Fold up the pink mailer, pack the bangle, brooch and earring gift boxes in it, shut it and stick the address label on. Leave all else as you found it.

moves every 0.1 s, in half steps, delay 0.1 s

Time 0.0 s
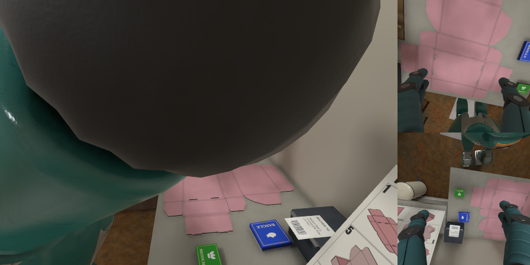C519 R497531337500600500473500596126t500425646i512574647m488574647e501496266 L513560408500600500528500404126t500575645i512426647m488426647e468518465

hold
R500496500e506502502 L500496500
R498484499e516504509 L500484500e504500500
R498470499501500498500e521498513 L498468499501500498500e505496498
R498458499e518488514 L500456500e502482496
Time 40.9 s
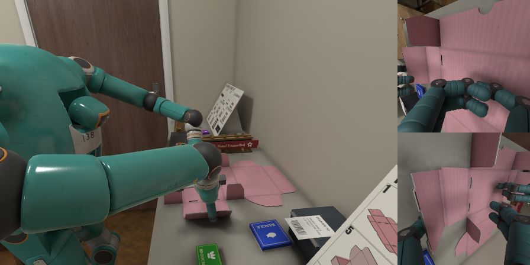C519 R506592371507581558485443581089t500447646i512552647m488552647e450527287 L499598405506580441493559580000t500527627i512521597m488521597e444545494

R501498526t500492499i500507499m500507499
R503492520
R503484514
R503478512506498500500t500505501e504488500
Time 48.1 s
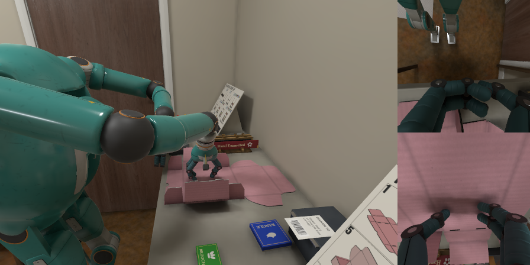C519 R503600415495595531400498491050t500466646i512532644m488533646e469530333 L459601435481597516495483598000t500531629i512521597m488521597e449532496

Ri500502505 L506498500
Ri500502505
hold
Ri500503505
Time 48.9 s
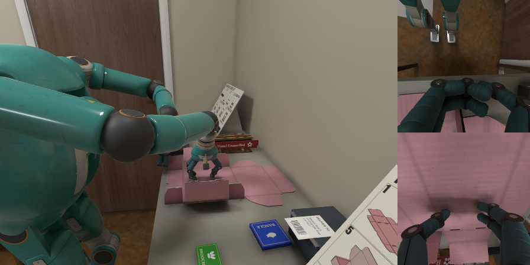C519 R503599415495595531400497491049t500466646i512532647m488533646e470530334 L463601435481597516495483598000t500531629i512521597m488521597e450531496

Ri500505504 L522482503500500496500
L526480503e506478500
L530480503500500496500m500501500
Ri500506504 L534480504
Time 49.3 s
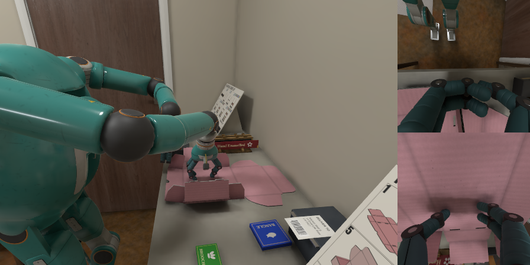C519 R503599415495595531400498491049t500466646i512532647m488533646e470530334 L466597435483597516495483598000t500531629i512521597m488521598e451529495

L536482504500498496500m500501499
Ri500506503 L540484504
L542488506500500496500m500500499
L544492506m500499500
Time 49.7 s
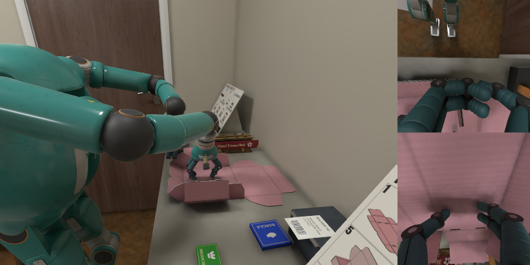C519 R503599415495595531400498491049t500466646i512532647m488533646e469530334 L473593436486598516494483598000t500531629i512521597m488523596e452525495

Ri500506503 L544496504500500496500m500498502
Ri500507503 L544500504500500496500m500497504
L532502504m500496506
Lm500496508
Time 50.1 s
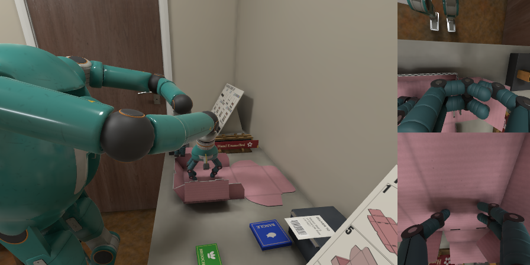C519 R503599415495595531400498491050t500466646i512533647m488533646e469530334 L481591437490598516494483598000t500531629i512521597m488522596e453524493

Lm500496508
Lm500497508
Lm500498507
Lm500500505
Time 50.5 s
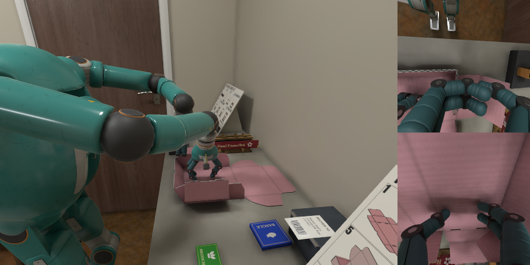C519 R503599415495595531400498491050t500466646i512533646m488533646e469530334 L481591437490598516494483598000t500531629i512521597m488521599e453523493

Ri500507503 L504510502m500501502
L514514505502498498500m500502500
L528518507502498494500m500501498
L534520508500500492500m500499498
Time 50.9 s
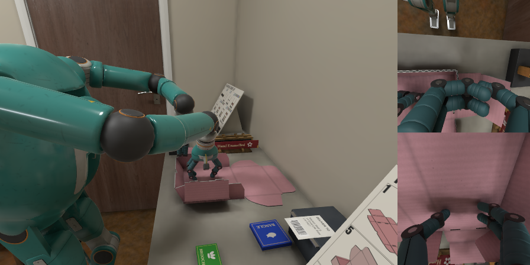C519 R503599415495595531400498491050t500466646i512533646m488533646e469530334 L483592437492598517493483598000t500531629i512521597m488524597e453523492

L532522506500500494500m500497499
L528522505500500494500m500495502
Ri500507504 L524522505502500494500m500493505
L516520505i500499505m500493507
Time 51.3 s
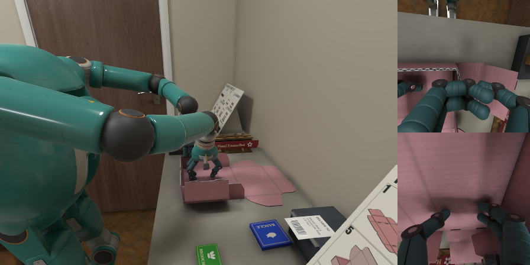C519 R503599415495595531400498491050t500466646i512533646m488533646e469530334 L490594438497599516492483598000t500531629i512523594m488521595e454524491

Ri500508504 Li500497509m500495508
Li500496512m500499508
Li500494513m500503504
Li500493513m500507499
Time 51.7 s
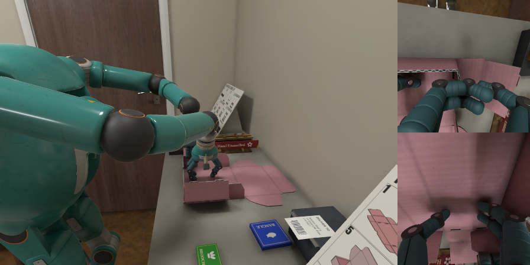C519 R503599415495595531400498491050t500466646i512533646m488533646e469530334 L492594438498599517491483598000t500531629i512523597m488518601e454524491

Li500492512m500508497
Li500491511m500508493
L496518502i500492509m500501496
Li500493507m500497498
